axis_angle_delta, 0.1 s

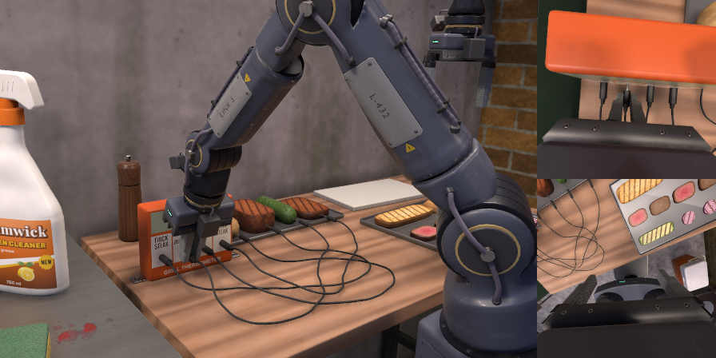R 376 16 326, 0 0 -100, 0 -100 0, 110. L 423 513 53, 37 12 -92, 31 -95 0, 12. Camera -410 639 412, 92 -30 -25, -30 -95 2

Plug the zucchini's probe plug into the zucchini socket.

right position: 0.0 0.0 0.0
left position: 0.7 0.2 0.1; rotation: 0.34 -0.77 0.55 0.9; gripper: 0.0
